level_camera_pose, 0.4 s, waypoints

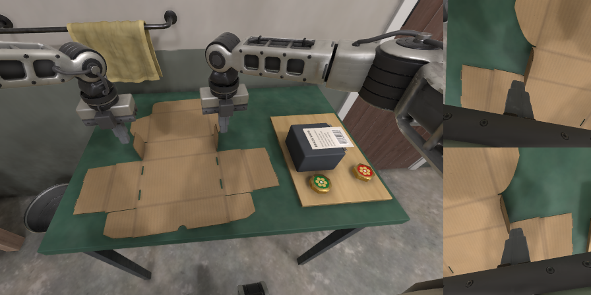R 5 390 402, 0 100 0, 99 0 16, 0. L -260 390 361, 0 100 0, 99 0 15, 0. Base. Head -8 50. Camera 486, 0 77 64, 100 0 0
R501598351500600500599500516000 L435598340500600500599500515000 B500500500 E500500

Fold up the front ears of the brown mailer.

R519607318500600500599500512000 L427607304500600500598500519000
